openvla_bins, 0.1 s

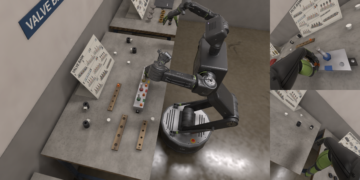R 310 -572 1683, 1 60 80, -97 -18 15, 96, tips 15 -12 123, 23 106 124, 6 106 125, -10 40 66, -21 39 60. L 108 -111 1524, -5 61 79, 97 -15 17, 4, tips 15 -37 123, 24 -56 125, 6 -56 125, -10 -43 56, -22 -41 51. Base. Camera 1212, -1 -61 -80

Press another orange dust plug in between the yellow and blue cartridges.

128 128 128 128 128 128 255 128 128 128 128 128 128 128 128 128 128 128 128 128 128 128 128 127 127 128 128 128 0 127 137 131 129 122 130 128 123 131 128 128 128 128 128 128 128 128 128
